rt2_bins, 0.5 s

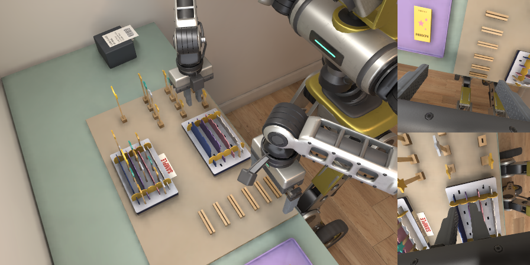R 401 -166 136, 0 1 -100, -100 1 0, 20. L 404 207 221, 0 0 -100, -2 -100 0, 110. Base. Camera 684 481 920, -24 -55 -80, -88 47 -6

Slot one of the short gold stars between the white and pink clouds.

0 139 88 105 128 128 127 208 128 128 128 128 128 128 0 128 128 128
